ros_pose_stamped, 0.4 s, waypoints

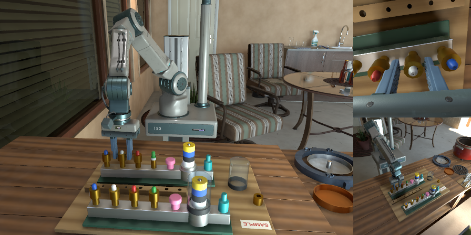R 585 -120 897, 1 -1 -100, -5 -100 1, 37. Base. Camera 1330 114 1308, -94 -7 -34, -8 100 0
pose: {position: {x: 0.5852, y: -0.1196, z: 0.8965}, orientation: {x: 1.000, y: -0.023, z: 0.003, w: 0.004}}
gripper: {position: 0.0366}
base: {forward: 0.0000, left: 0.0000, turn_left: 0.000}

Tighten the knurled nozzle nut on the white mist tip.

pose: {position: {x: 0.5858, y: -0.1202, z: 0.8965}, orientation: {x: 0.999, y: 0.042, z: 0.003, w: 0.004}}
